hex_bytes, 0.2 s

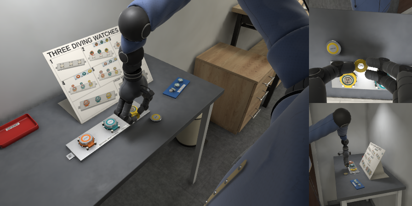R -71 572 594, 0 100 0, -68 0 -73, 21, tips 0 -23 159, 15 20 160, -15 21 160. Base. Camera 1511, 0 65 76, 100 0 0

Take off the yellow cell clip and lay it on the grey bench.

8C6867891800800800F4A800800800800800800800800800800800800
